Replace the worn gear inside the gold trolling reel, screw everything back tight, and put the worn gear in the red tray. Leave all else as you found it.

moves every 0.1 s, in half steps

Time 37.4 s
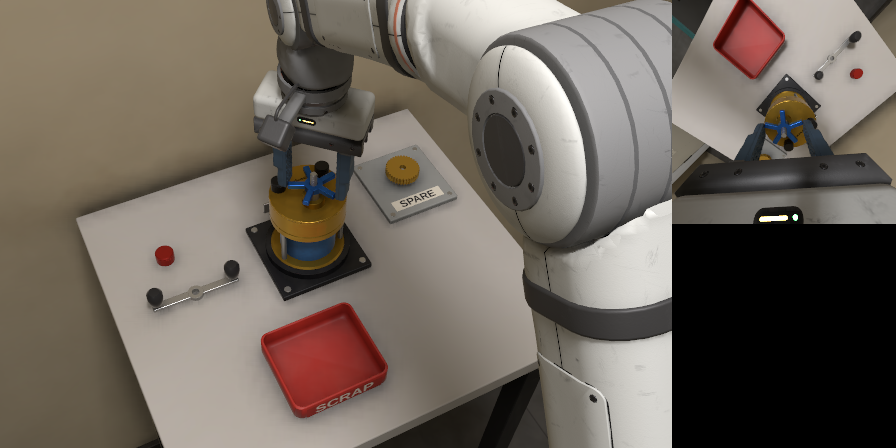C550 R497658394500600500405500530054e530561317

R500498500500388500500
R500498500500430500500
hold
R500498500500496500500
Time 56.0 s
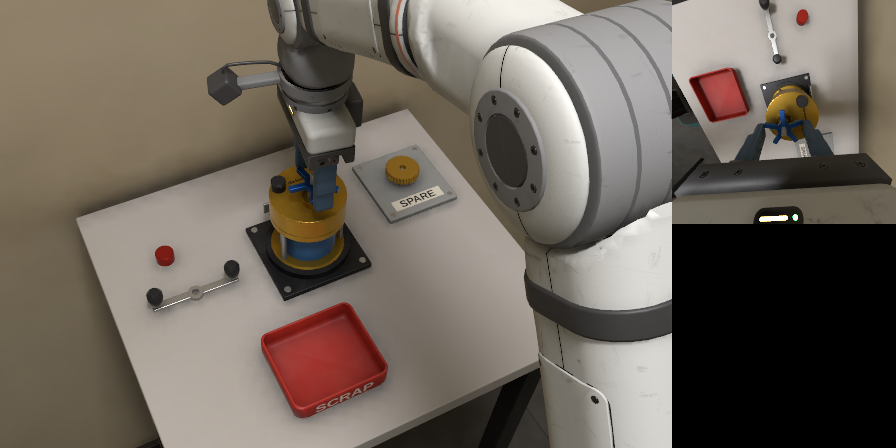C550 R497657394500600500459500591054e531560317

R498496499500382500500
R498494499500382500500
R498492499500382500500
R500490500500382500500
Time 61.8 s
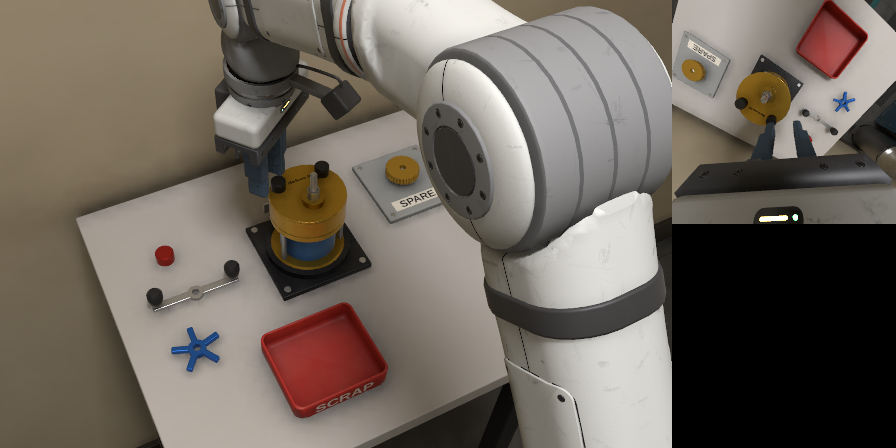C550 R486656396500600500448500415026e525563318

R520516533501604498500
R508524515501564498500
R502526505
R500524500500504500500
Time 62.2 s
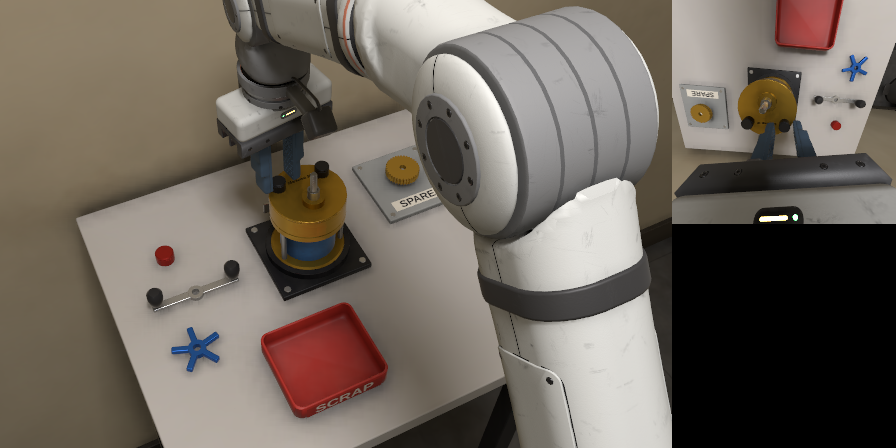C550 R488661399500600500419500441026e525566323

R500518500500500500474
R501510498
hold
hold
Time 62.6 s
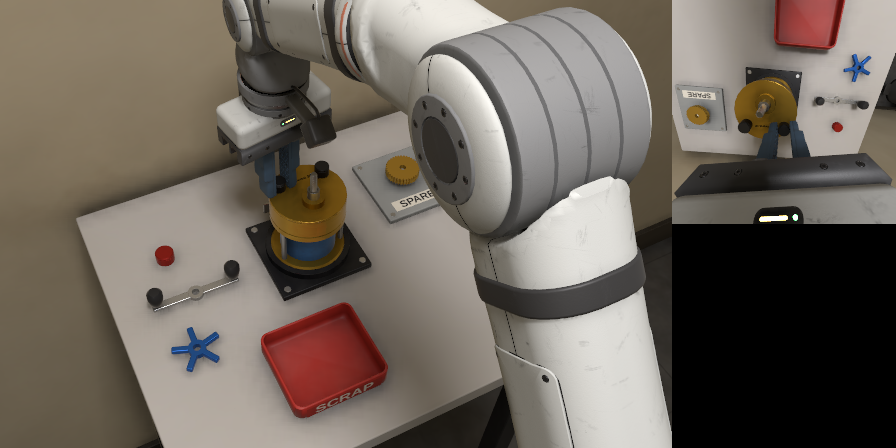C550 R487663399500600500419500441016e524566323

R500500500
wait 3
R500500500500454500500
R500500500500406500500
R500500500500388500500
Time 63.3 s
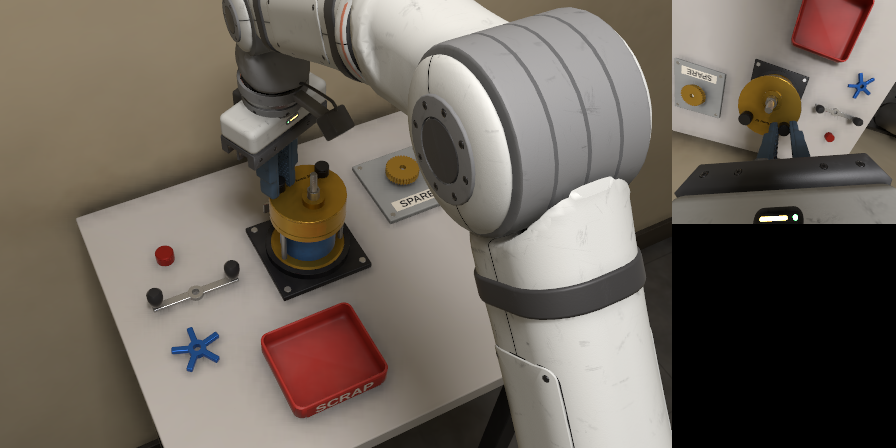C550 R487663399500600500435500424016e524566323

R500500500500386500500
R500500500500386500500
R500500500500386500500
R500500500500386500500
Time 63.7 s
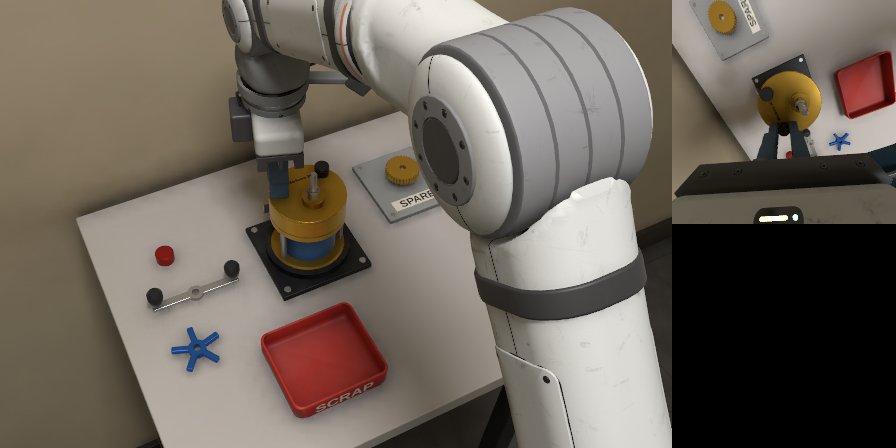C550 R487663399500600500524500403016e524566323

R500500500500386500500
R500500500500386500500
R500500500500386500500
R499500502500386500500
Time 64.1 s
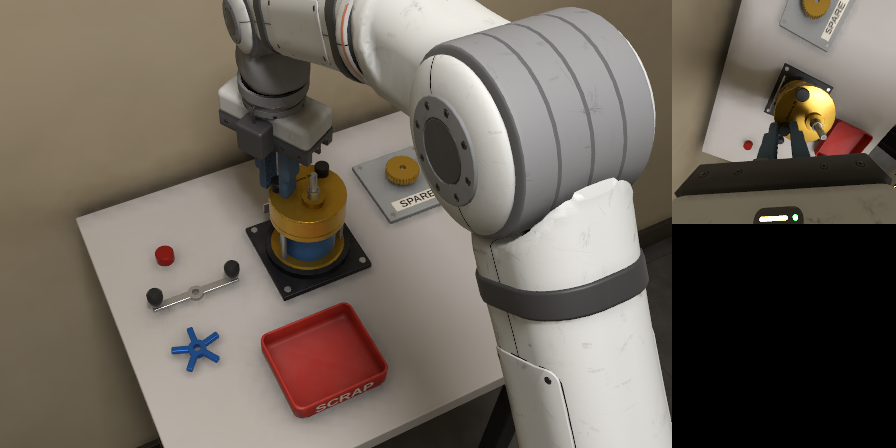C550 R488663399500600500589500454016e524566323

R499500502500386500500
R499500502498386499500
R499500502498386499500
R499500502500386500500
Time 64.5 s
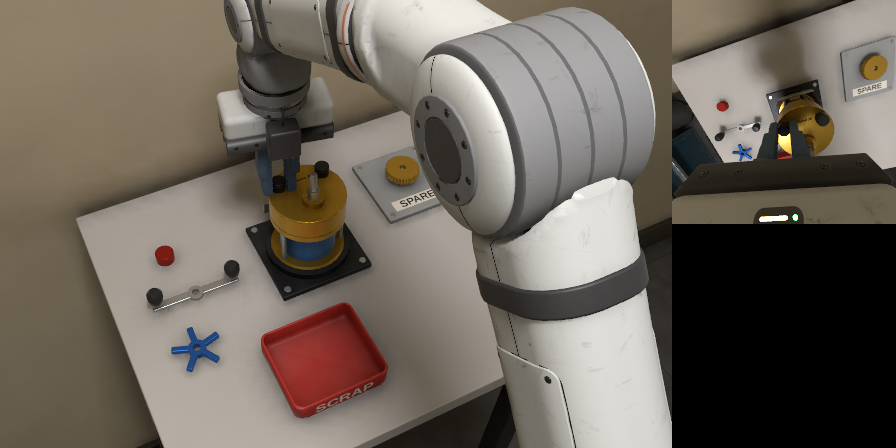C550 R488663399500600500593500536016e525566323

R499500502500386500500
R499500502500386500500
R499500502500386500500
R499500502500386500500
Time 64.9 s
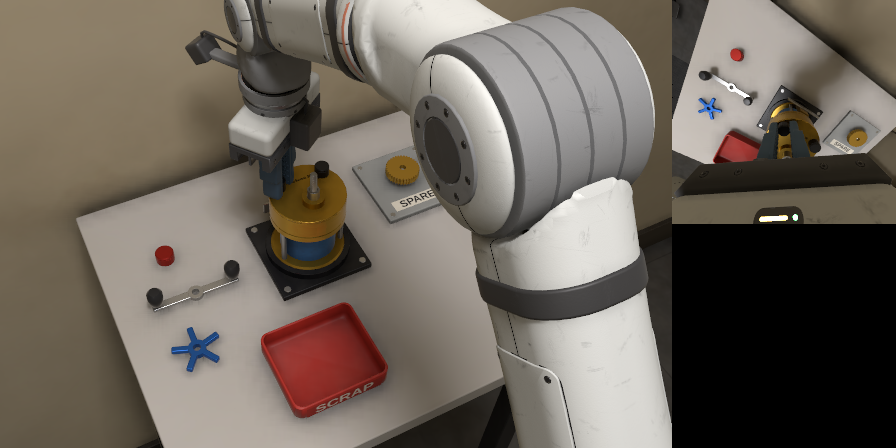C550 R488663399500600500535500594016e524566323

R499498502500386500500
R499498502500386500500
R500498500500386500500
R500498500500386500500
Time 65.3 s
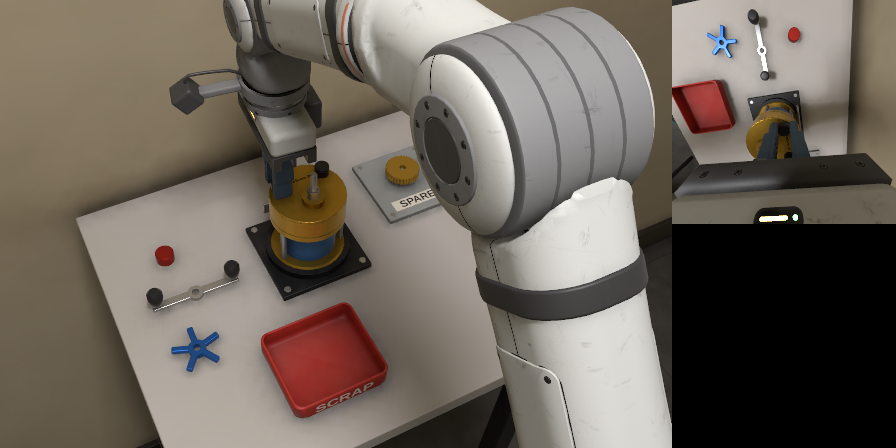C550 R488663399500600500453500588016e525566323

R500498500500386500500
R500498500498386499500
R500498500498386499500
R500498500500386500500
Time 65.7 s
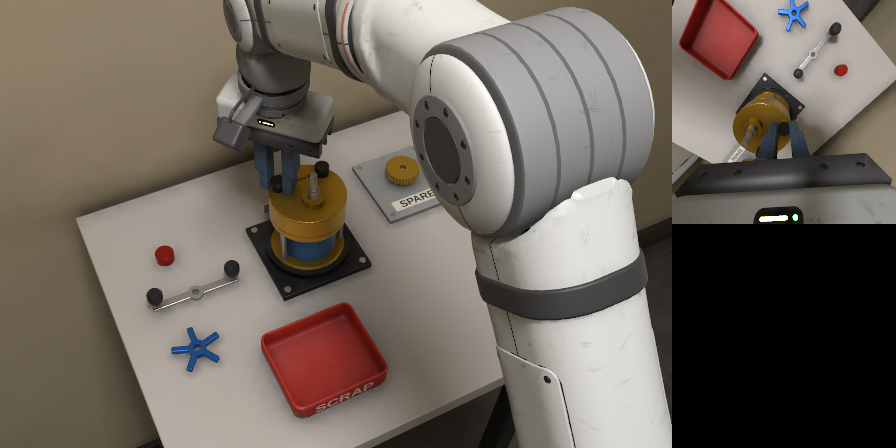C550 R488663399500600500403500523016e524566323

R500498500500394500500
R500498500498432499500
R500498500500476500510
R500498500500496500500
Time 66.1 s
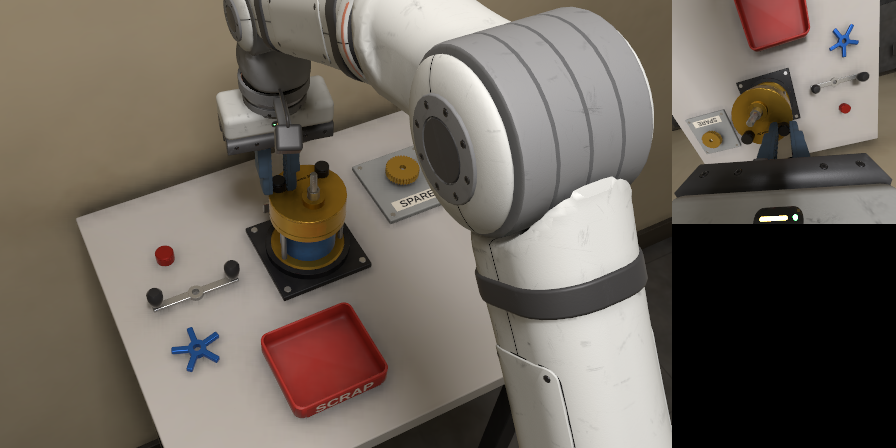C550 R488663399500600500404500472016e525566323

hold
hold
R501502498500508500500
R501502498500548500500
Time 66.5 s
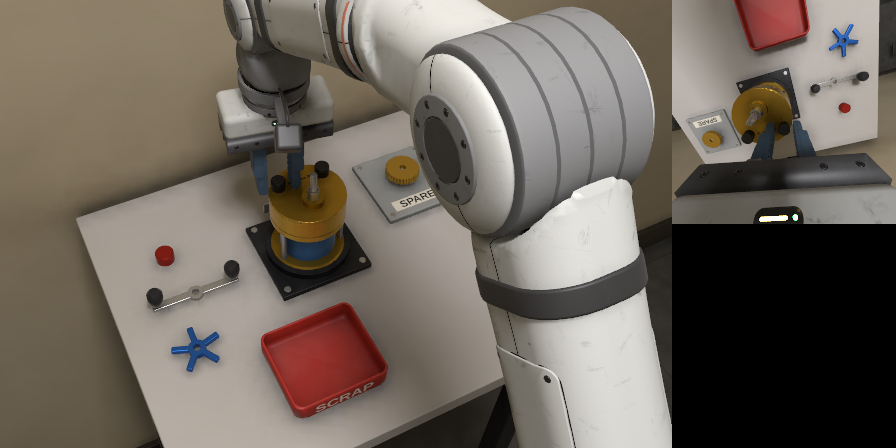C550 R488663399500600500403500474026e525566323

R500500500500590500500
R500498500500608500500
R500500500500612500500
R500500500500614500500
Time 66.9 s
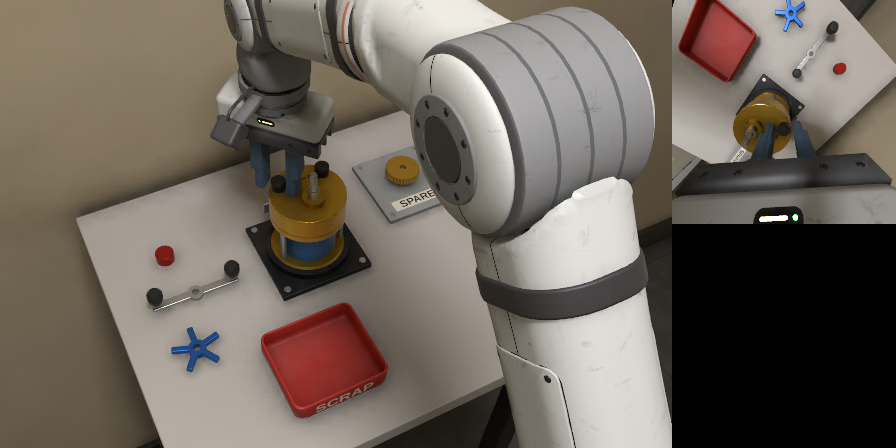C550 R488663399500600500411500545026e525566323

R500500500500614500500
R500500500500612500500
R500500500500612500500
R500500500500614500500
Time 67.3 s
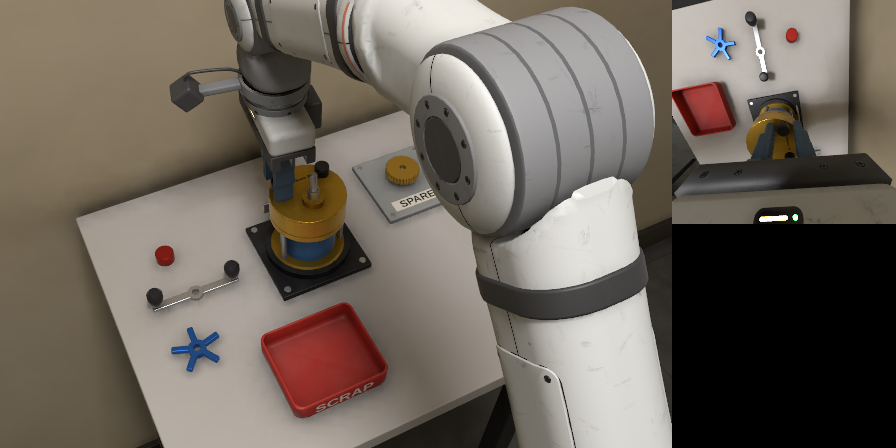C550 R488663399500600500474500597026e525566323

R500500500500614500500
R500498500500614500500
R500498500500612500500
R501500498500612500500
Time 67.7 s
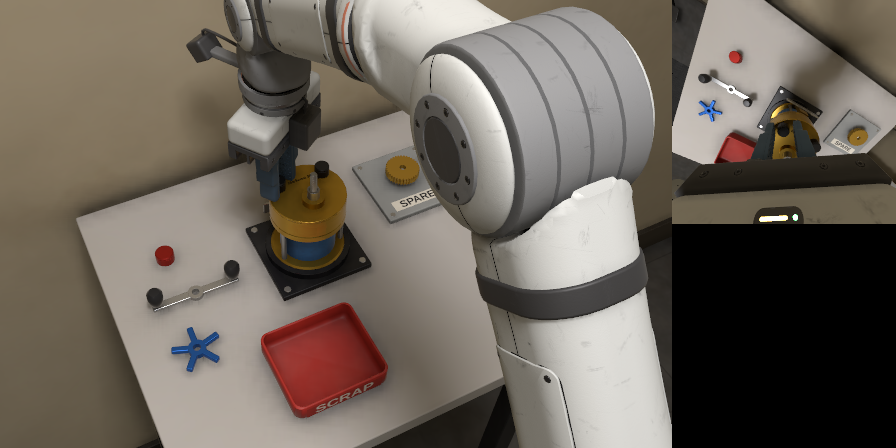C550 R487663399500600500555500583026e525566323

R501500498500614500500
R500500500500614500500
R500500500500612500500
R500500500500612500500
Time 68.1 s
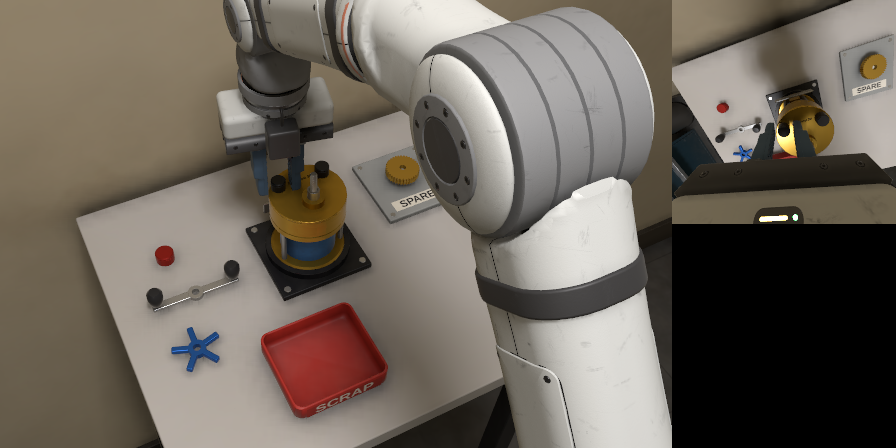C550 R488663399500600500597500524026e524566323

R500500500500610500500
R500500500500592500500
R500500500500568500474
R500498500500536500500
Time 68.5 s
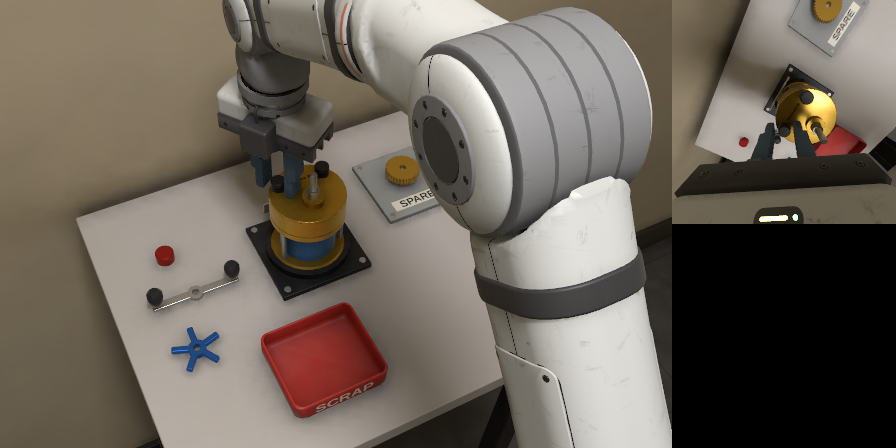C550 R488663399500600500586500449025e524566323

R500500500500512500500
hold
R500500500502492501500
R500500500502450501500
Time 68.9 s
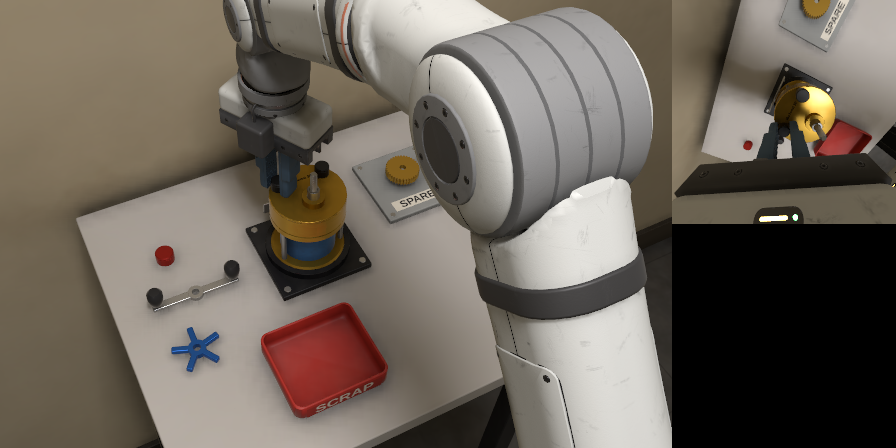C550 R488663399500600500583500445016e524566323

R500500500500406500500
R500500500500384500500
R500500500500380500500
R500500500500380500500
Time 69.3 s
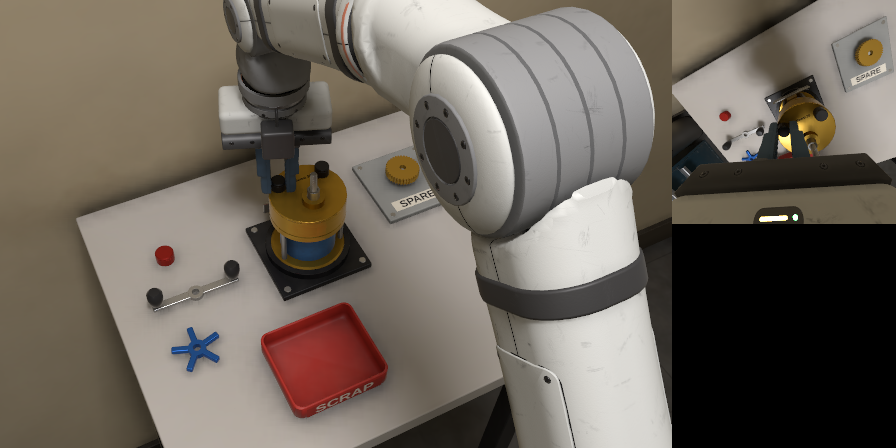C550 R488663399500600500600500510016e525566323

R500500500500380500500
R500500500500380500500
R500500500500380500500
R500500500500380500500
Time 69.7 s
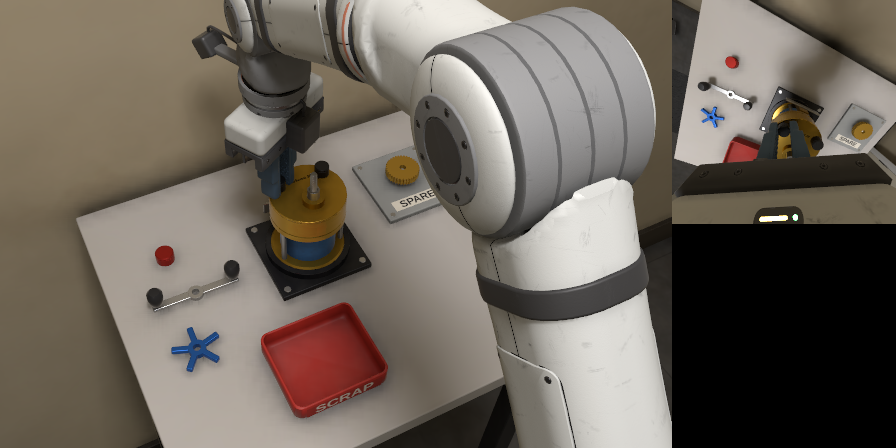C550 R487663399500600500545500589016e525566323

R500500500500380500500
R500500500500380500500
R502498501500380500500
R502498501501380498500
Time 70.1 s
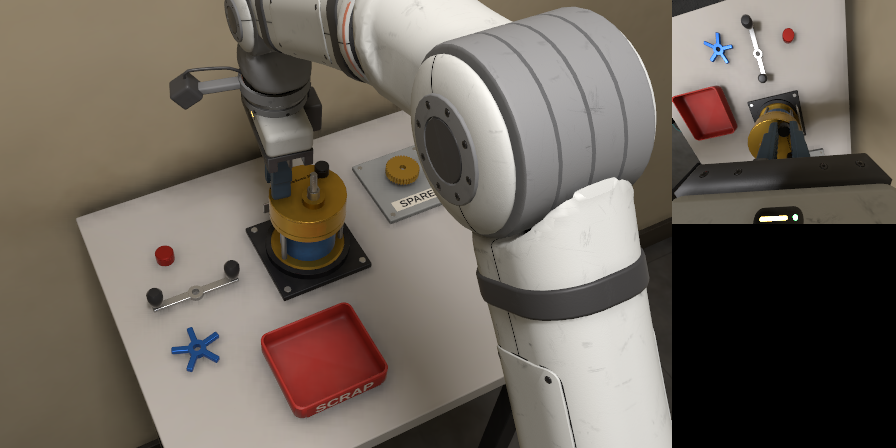C550 R487663399499600500469500595016e525566323

R502498501501380498500
R502498501501380498500
R501498503501380498500
R499498502501380498500
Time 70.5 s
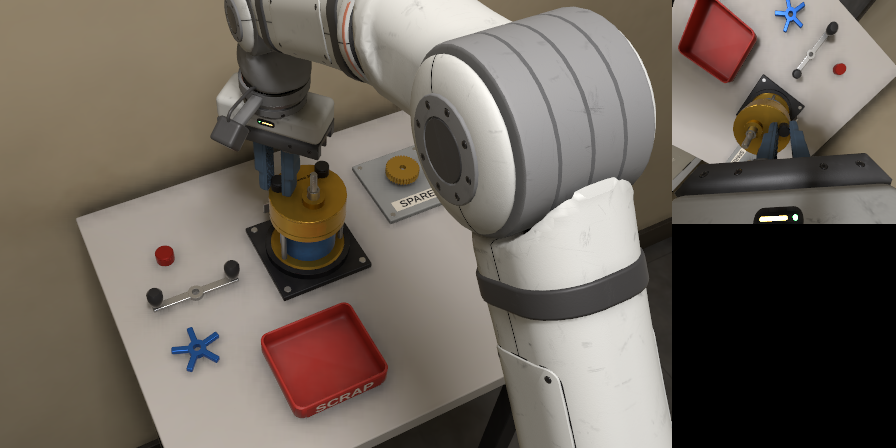C550 R488663398500600500403500525016e525566323

R499498502501388498500
R499498502500430500500
R499498502500474500500
hold
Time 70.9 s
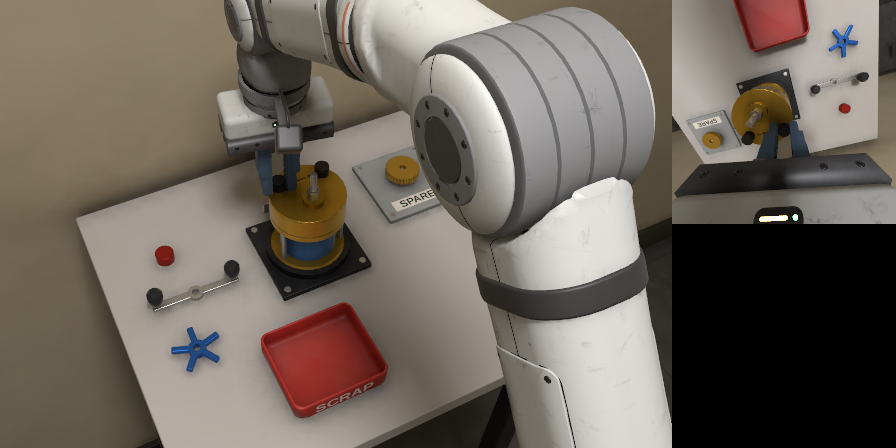C550 R488663398500600500404500473016e525566323

hold
R499498502501500498510
hold
hold
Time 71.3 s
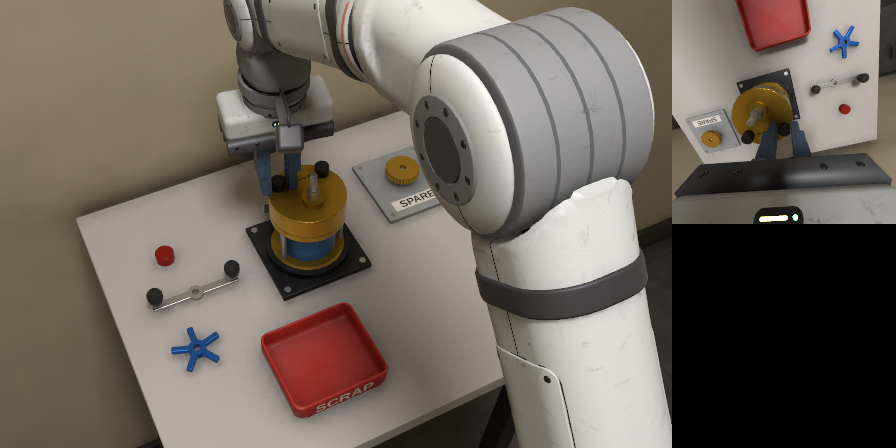C550 R488663399500600500404500471023e524566323

R500500500500502500500
R501500498500510500500
R500500500500550500500
R500500500500594500500
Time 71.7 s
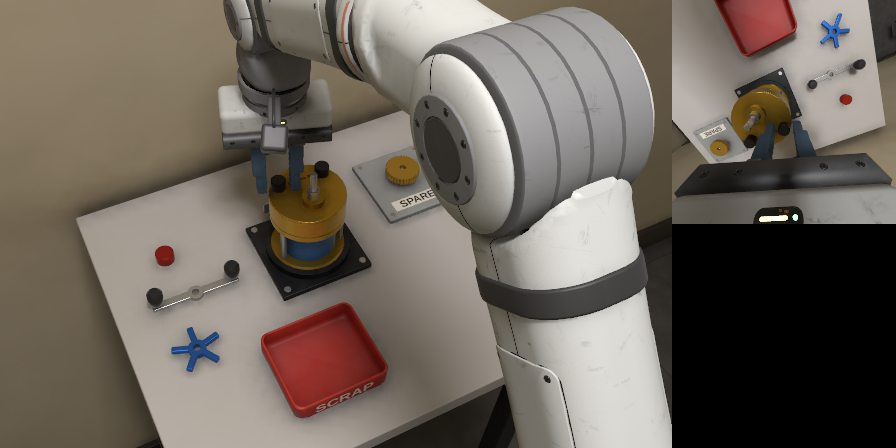C550 R487663399500600500400500496026e525566323

R500500500500616500500
R500500500500620500500
R500500500500620500500
R500500500500620500500
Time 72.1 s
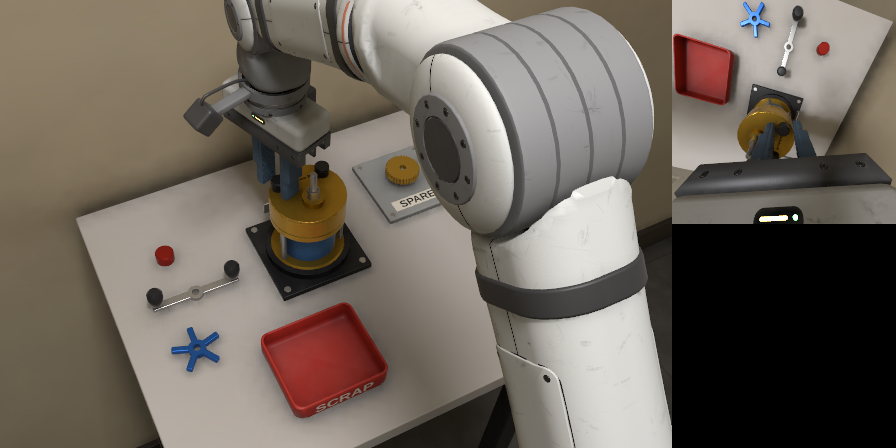C550 R487663399500600500426500567026e525566323

R501498498500620500500
R501498498500620500500
R500500500500618500500
R499500502500618500500
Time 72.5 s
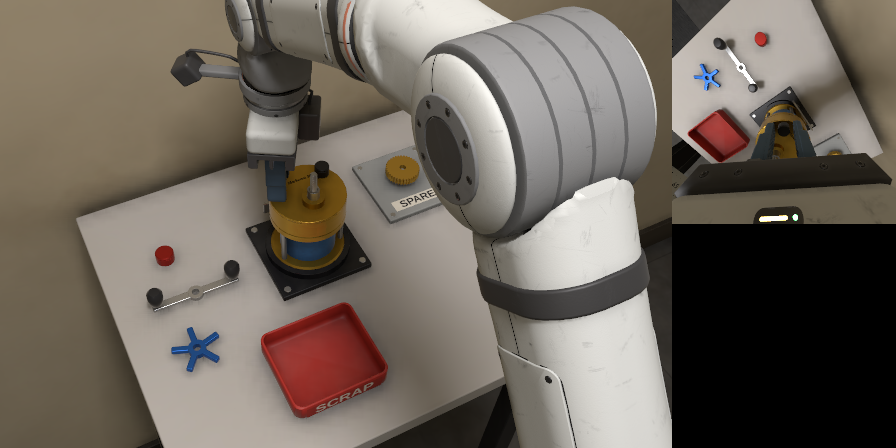C550 R488663399499600500517500599026e525566323

R500500500500620500500
R500500500500620500500
R500498500500620500500
R500498500500620500500
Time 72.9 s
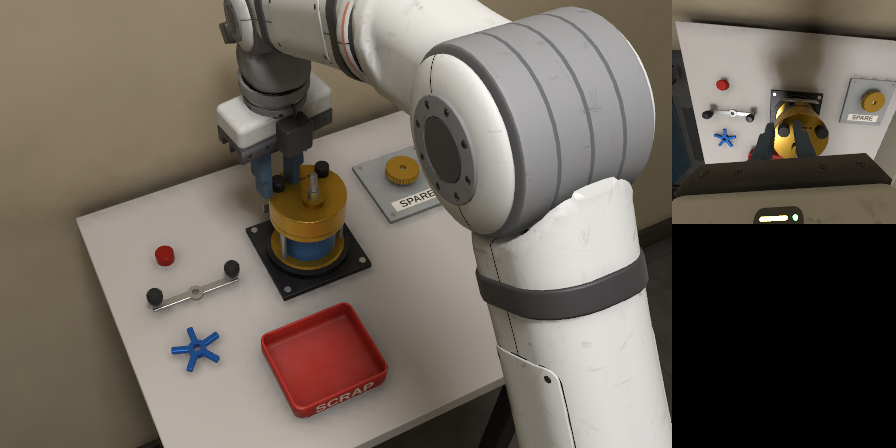C550 R487663399500600500587500549026e525566323

R501500498500620500500
R501500498500620500500
R500500500500620500500
R500498500500620500500
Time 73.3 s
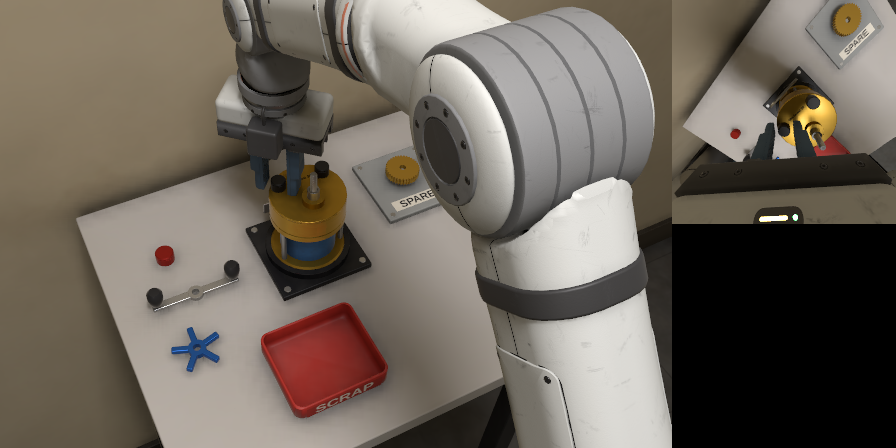C550 R488663399500600500593500463026e524566323

R500500500500620500500
R500500500500616500500
R500500500500594500500
R500500500502568501474
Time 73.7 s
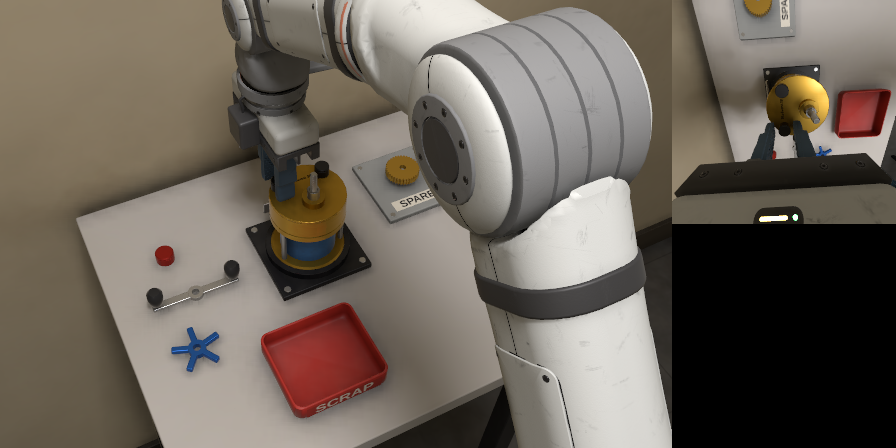C550 R487663399500600500547500412026e524566323

R500500500502538501500
hold
hold
hold
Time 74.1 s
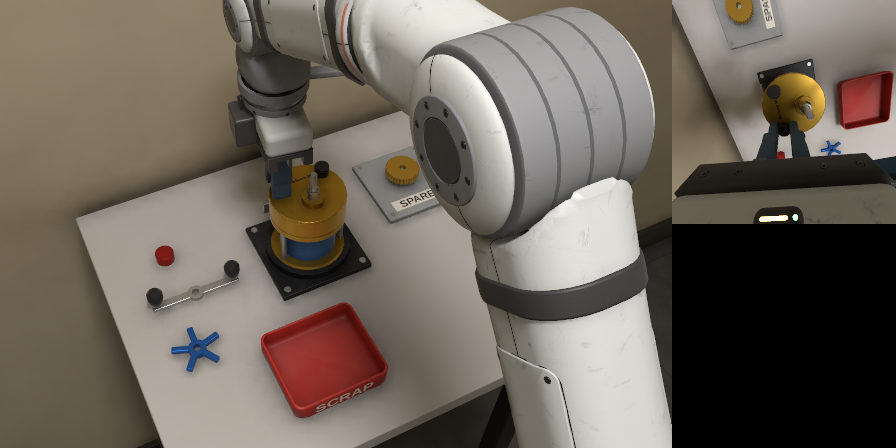C550 R488663399500600500531500405016e524566323

hold
R500498500500492500500
R500498500500452500500
R500498500500410500500
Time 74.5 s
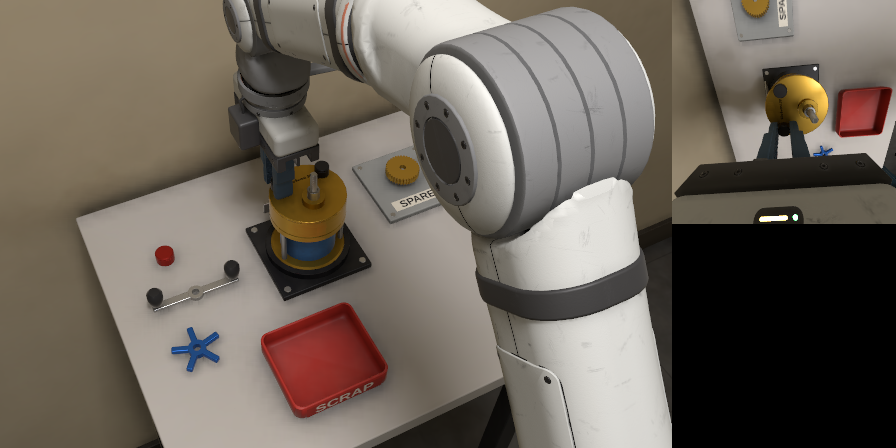C550 R488663399500600500553500415016e525566323

R500498500500390500500
R500498500500386500500
R500498500500386500500
R500498500500386500500
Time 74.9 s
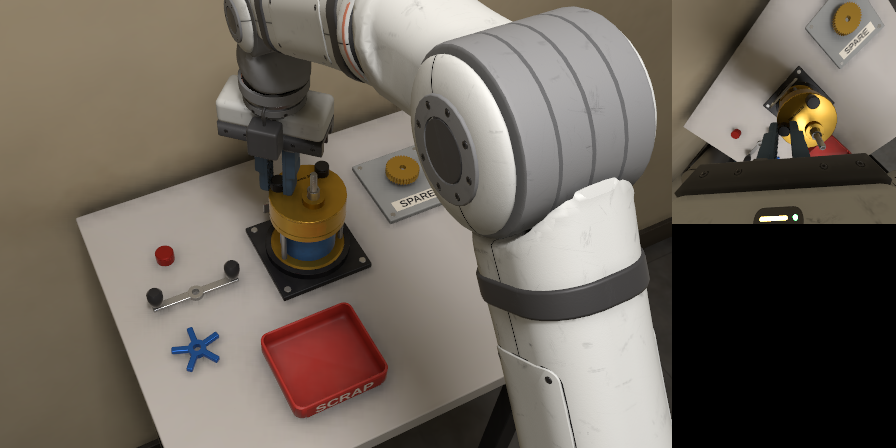C550 R488663399500600500596500473016e525566323

R500498500500386500500
R500498500500386500500
R500498500500386500500
R500498500501386498500
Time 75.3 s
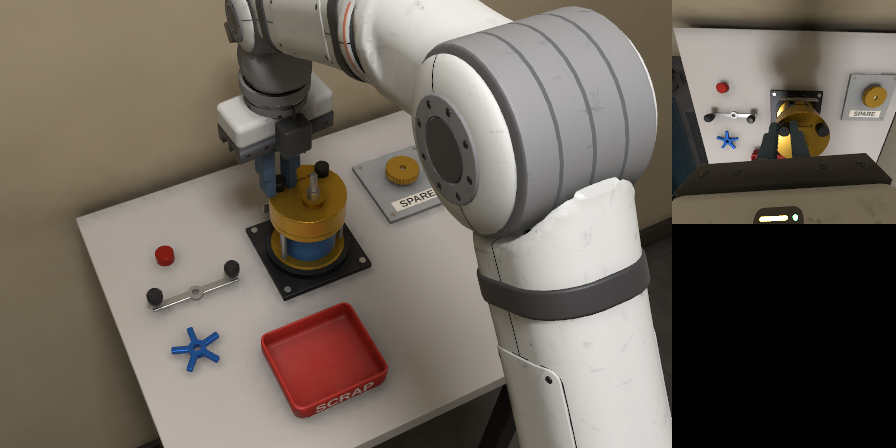C550 R488663399499600500578500563016e525566323

R500498500501386498500
R500498500501384498500
R500498500501384498500
R500498500501386498500
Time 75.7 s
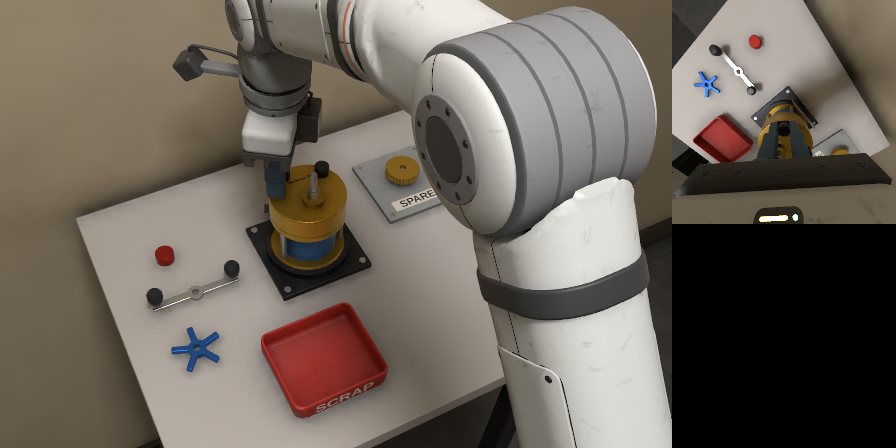C550 R488663399499600500504500600016e525566323

R500498500501386498500
R500498500500386500500
R500498500500386500500
R500498500500386500500
